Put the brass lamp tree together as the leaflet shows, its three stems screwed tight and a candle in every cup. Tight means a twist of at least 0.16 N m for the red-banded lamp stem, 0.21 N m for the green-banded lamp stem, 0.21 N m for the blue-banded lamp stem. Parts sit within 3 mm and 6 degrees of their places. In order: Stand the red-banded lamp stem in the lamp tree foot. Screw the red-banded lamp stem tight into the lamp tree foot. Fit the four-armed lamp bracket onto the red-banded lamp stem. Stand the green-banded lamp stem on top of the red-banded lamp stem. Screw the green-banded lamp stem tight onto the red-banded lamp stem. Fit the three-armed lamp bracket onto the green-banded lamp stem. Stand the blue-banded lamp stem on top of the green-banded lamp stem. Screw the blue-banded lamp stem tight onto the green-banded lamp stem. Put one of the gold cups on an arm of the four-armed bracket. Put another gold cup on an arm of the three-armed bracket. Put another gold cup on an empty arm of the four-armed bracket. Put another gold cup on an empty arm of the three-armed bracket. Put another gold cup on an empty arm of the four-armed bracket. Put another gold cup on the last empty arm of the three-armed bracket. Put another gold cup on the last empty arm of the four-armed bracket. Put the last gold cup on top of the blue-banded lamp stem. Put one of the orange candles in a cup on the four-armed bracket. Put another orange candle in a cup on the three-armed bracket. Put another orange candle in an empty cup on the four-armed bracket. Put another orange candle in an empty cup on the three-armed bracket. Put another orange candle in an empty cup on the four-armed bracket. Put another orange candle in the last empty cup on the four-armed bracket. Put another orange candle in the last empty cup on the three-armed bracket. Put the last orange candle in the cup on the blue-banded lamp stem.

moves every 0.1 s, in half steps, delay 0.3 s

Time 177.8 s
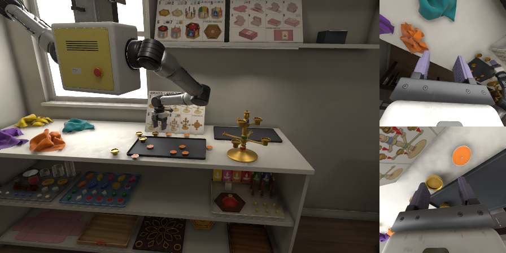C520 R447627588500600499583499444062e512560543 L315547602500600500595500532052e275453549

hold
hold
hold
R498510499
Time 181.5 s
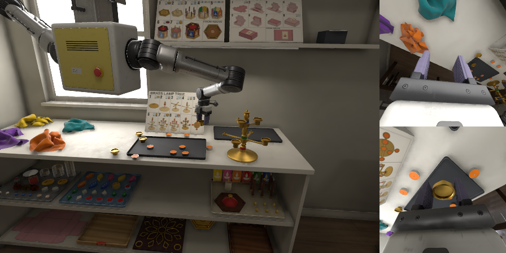C520 R529606567500600500571500429047e551528495 L315547602500600500595500532052e275453549

R626482475500506500500
R625484472500506500500
R625488468
R622496463
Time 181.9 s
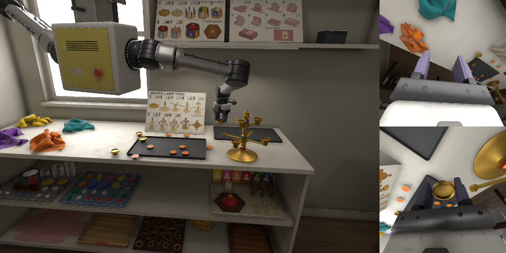C520 R559601561499600500567500425047e552522487 L315547602500600500595500532052e275453549

R621504454
R603512450
R580518451
R547516465
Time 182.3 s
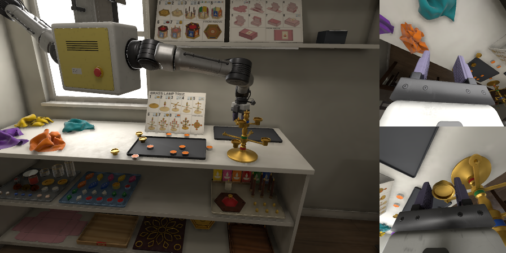C520 R585601552499600500566500425047e553521485 L315547602500600500595500532052e275453549

R520508484
hold
hold
hold
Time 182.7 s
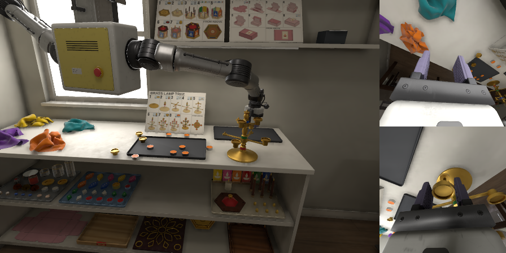C520 R593604546500600500566500425047e552522485 L315547602500600500595500532052e275453549

R500506500
R500512500
R500516500
R501514498
R500512500
